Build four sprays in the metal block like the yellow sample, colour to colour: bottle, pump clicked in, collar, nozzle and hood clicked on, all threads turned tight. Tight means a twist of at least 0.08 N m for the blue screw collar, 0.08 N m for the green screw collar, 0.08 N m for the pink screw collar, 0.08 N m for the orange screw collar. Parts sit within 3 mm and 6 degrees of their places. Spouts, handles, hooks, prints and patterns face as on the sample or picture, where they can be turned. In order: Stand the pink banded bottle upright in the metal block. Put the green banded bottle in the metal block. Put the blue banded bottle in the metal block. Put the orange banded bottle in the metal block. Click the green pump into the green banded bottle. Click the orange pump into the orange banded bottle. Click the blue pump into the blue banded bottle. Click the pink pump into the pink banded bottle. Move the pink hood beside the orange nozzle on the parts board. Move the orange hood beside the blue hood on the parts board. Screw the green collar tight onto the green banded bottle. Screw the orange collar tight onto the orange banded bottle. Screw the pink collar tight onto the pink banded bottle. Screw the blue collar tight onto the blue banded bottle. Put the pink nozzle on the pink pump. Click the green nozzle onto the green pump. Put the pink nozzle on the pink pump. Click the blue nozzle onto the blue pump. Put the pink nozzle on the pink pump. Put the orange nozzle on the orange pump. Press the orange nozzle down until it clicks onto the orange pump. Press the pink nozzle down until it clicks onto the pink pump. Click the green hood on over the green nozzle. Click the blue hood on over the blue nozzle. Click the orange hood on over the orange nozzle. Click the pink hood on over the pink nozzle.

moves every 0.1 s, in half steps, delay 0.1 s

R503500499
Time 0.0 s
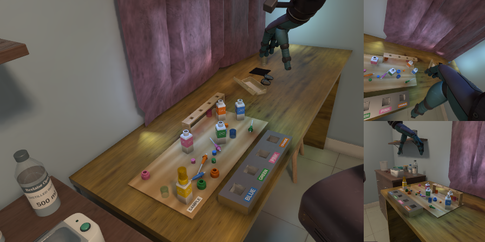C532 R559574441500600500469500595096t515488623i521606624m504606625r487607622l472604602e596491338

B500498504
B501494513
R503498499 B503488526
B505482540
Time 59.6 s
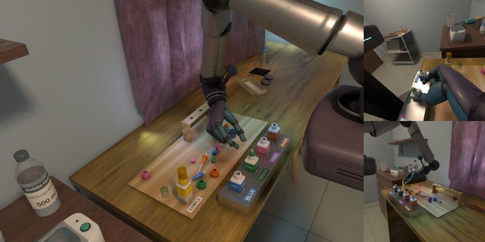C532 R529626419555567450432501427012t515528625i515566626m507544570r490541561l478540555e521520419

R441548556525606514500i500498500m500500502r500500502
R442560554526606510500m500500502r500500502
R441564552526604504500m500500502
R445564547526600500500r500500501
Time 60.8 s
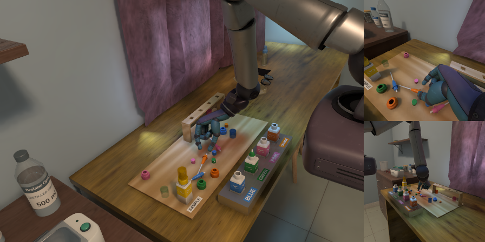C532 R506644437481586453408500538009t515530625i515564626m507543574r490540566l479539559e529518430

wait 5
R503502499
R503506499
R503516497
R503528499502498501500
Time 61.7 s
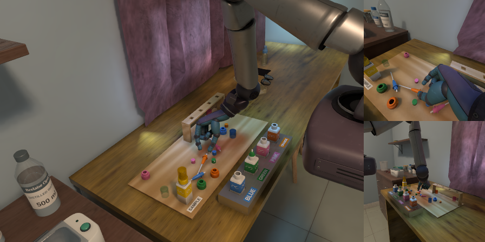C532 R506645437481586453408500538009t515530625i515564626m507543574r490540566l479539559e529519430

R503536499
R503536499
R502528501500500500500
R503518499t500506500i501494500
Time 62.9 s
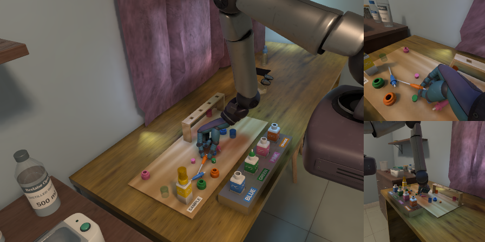C532 R506652437481587454408500538001t516535625i516557626m507543574r490540566l479539559e528526433

Rt500510498i501492498m500500497r500500497
Rt500508499i501494499m500500497r500500497l500500498
R500494500t500508498i501493498m500500497
R500486500i502492497m500500497r500501498l500501498
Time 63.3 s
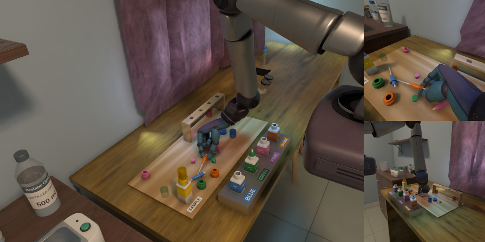C532 R506652437481587454408500538000t516536625i516557626m507543570r490540562l479539556e528526432

R502456501
R503416499t500507498i501493498
R511378500507494498500
R523354501515482495500
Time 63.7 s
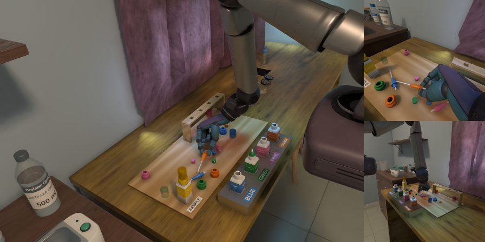C532 R506646437481587454408500538000t515536625i517557626m507544568r490541560l479540554e529520431

R544344502532466491500
R566340507547448489500i501491497e572350384
R585354508562436490500t501508497
R597382506569428495500t501509497i501490497m500501499r500501499
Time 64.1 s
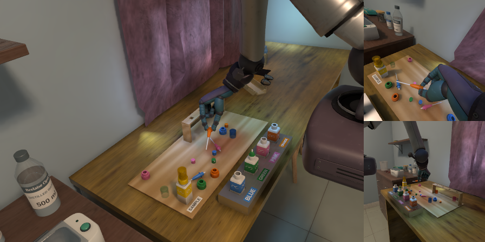C532 R512621438491594466403499522000t515536625i516558626m507543567r490541560l479540554e538495416

R603420506570426502500t502511497m500501498r500501498l500501499
R607458508572424509500
R608484510571424517500m500500498r499501498l500501498
R611498512568424525500t501510497i502490497
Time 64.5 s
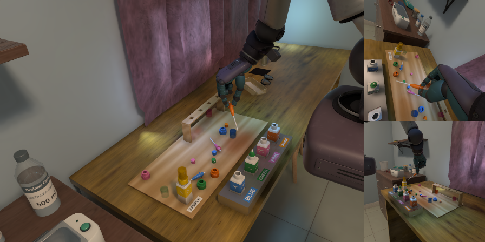C532 R529605440498600506402499480000t515536625i516557626m507544566r490542559l479541553e553478402

R611504512564426534500
R613506514559426541500
R612506516554426547500
R611506518550426552500
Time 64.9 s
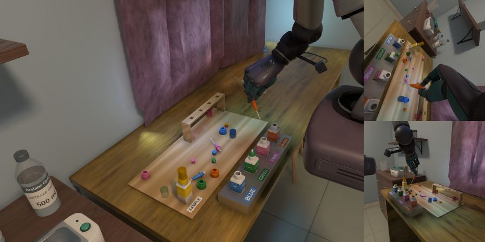C532 R547605443471588537421499439000t516536625i516558626m507544565r490542558l478541552e560479412

R600514518540434550500
R582526515531446542500
R555530509519464529500
R529522503509480516500t501508498i501491497
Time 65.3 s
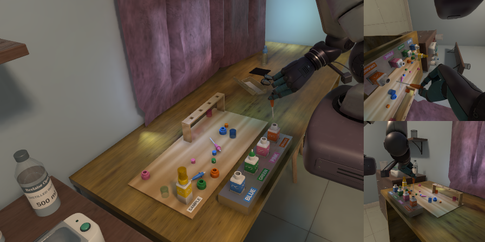C532 R563606447434565538450500413000t516536625i516558626m507544565r490542558l478541552e570493438

Rt501506498i501493497m500500501r500500501l500499501
Rm500500502
Ri501493498r500499502l501499502
Rm500500502
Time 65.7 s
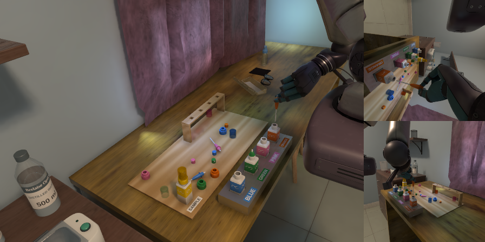C532 R566608447426558534458500409000t516536625i516557626m507544566r490542558l478541553e574499445

hold
hold
R501500498
R501502498
R499510497499500502500
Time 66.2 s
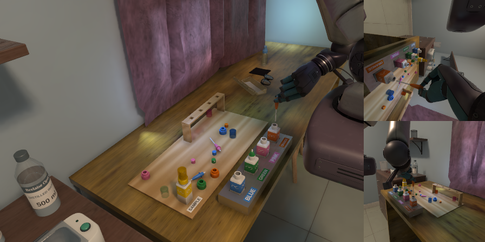C532 R566608447426558534458500409000t516536625i516558626m507544567r490541560l479540554e574499445

R499522497
R499538497
R501554498
R501564498
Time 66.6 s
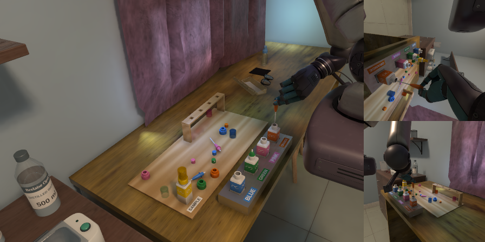C532 R566612447426558534458499409000t516536625i516558626m507544567r490541560l479540554e574502447

R503568499
R503566499
R501562498
R501552498
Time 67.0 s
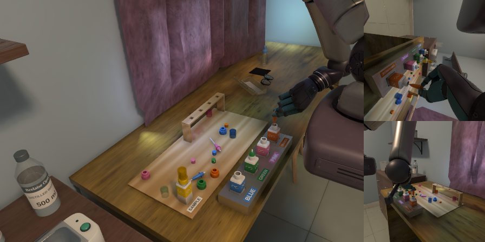C532 R566623447425558533458499409000t516536625i516558626m507544567r490541560l479540554e575512454

R501538498
R501522498
hold
hold
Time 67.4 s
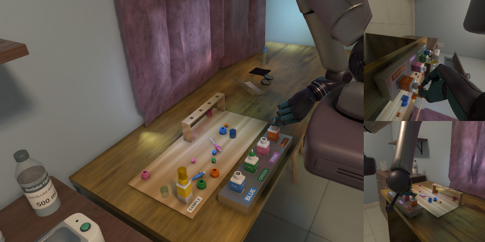C532 R566631447426558534458499409000t516536625i516558626m507544567r490541560l479540554e576519458

hold
R501502498t501511497i501488496
R501504498t502513496i502486495m500500498r500501498l500501499
R501510498t502515495i503485494m500500497l500501498
R501514498t503516495i503483494r500501497
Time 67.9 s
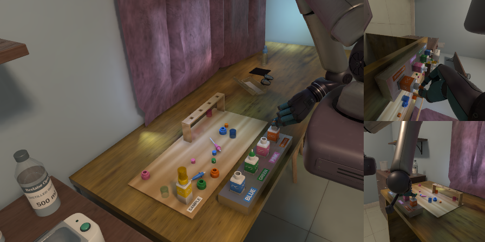C532 R566631447426558534458499409000t515536625i516557626m507544567r490541560l479540554e576520458

R501518498t503517495m500500497l500501498
R500520500r500501498
Rt503518494m500501498
hold
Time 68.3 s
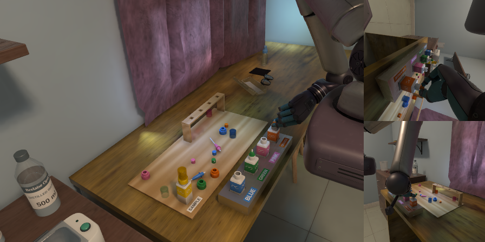C532 R566632447425557534458499409000t513536625i516557626m507544563r490543557l478542551e577521459

R498512499
R498504499
R498496499
R498488499
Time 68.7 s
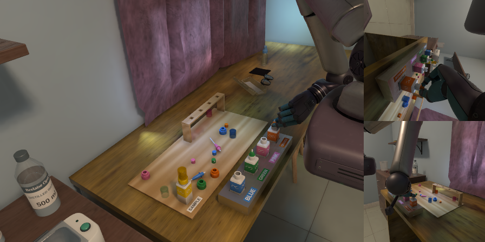C532 R566632447425557534458498409000t513536625i516557626m507545563r490543556l478542551e577521459

R498486499
R500488500t501515495i502485495
Rt501510497i502490497
Rt500509497i501491497m500499501
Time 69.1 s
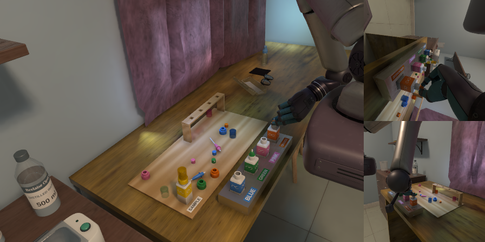C532 R566630447426558534458499409000t514536625i516557626m507545563r490543556l478542551e576519458

Rr500500501l501499501
Rm500499502r500499501
R501500498
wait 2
R501506498
R501510498
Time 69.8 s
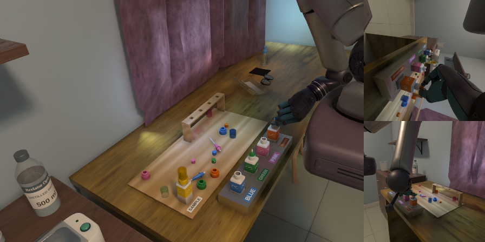C532 R566630447426558534458499409000t514536625i516557626m507544564r490542557l479541552e576518458

R501510498
R501504498500502500500t500507498i501493498
Rt500502499i500498499
R501498498500500500500t500499500i500501500
